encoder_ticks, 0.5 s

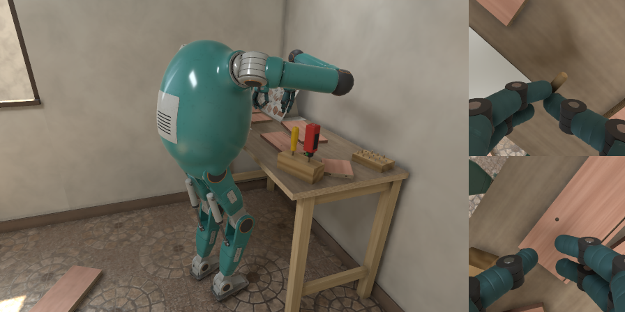R joints 74 49 -54 118 93 -99 60, 344 -102 969, -13 7 -99, 92 39 -9, 14, tips 0 -16 145, 12 15 146, -12 15 147. L joints 70 54 -60 98 -103 95 -12, 470 213 897, 0 8 -100, 37 -93 -8, 0, tips 0 6 142, 12 -4 144, -12 -18 147. Torso joints 485. Base. Camera -662 -1025 1325, 55 73 -41, 80 -60 1
2893,2609,1434,3396,3109,919,2734,14,0,-16,145,12,15,146,-12,15,147,2842,2661,1371,3166,874,3129,1913,0,0,6,142,12,-4,144,-12,-18,147,485,0,0,2048

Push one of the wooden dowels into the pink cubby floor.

2894,2608,1433,3397,3109,918,2737,15,0,-16,145,12,15,147,-12,15,147,2841,2665,1372,3170,874,3127,1914,0,0,4,141,12,-1,142,-12,-18,147,485,12,-10,2015
